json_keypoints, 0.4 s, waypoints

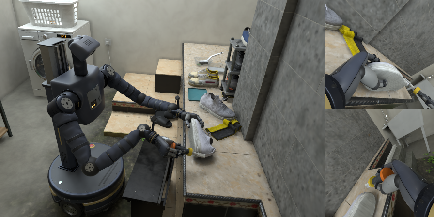R 695 -171 775, 91 32 -25, 33 -94 2, 17, tips 16 31 124, 24 63 125, 6 62 125, -10 43 56, -22 42 51. L 714 102 742, 40 -91 -8, -92 -40 -3, 53, tips 15 -12 124, 21 -78 125, 4 -82 125, -12 -79 121, -27 -77 109. Base. Camera 827 -1069 1564, -22 82 -53, 95 30 6
{"right": {"points": [585.5, -209.4, 804.9, 688.9, -153.7, 774.4, 701.3, -188.7, 775.0], "thumb": [16.0, 30.5, 124.0], "index": [23.7, 63.0, 125.3], "middle": [5.5, 62.4, 125.1], "ring": [-9.9, 43.2, 55.8], "little": [-21.9, 42.1, 50.6]}, "left": {"points": [665.8, 212.0, 751.3, 680.0, 87.8, 740.3, 747.1, 116.8, 742.7], "thumb": [15.2, -11.7, 124.4], "index": [21.1, -77.7, 125.4], "middle": [4.4, -81.9, 125.0], "ring": [-12.2, -78.6, 121.3], "little": [-27.5, -76.5, 109.4]}, "base": [0.0, 0.0, 0.000]}

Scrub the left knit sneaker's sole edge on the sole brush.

{"right": {"points": [571.5, -183.5, 809.8, 680.0, -138.8, 782.2, 686.2, -160.1, 781.2], "thumb": [17.9, 42.1, 120.9], "index": [22.4, 55.9, 123.5], "middle": [6.4, 58.2, 123.7], "ring": [-10.2, 42.8, 55.4], "little": [-21.5, 42.1, 50.6]}, "left": {"points": [666.5, 211.0, 751.8, 686.8, 89.7, 739.8, 740.8, 112.8, 741.9], "thumb": [14.7, -47.6, 115.4], "index": [19.9, -56.6, 121.1], "middle": [5.0, -71.0, 122.2], "ring": [-12.4, -74.5, 120.8], "little": [-27.4, -76.4, 109.4]}, "base": [-0.1, 0.0, 0.000]}
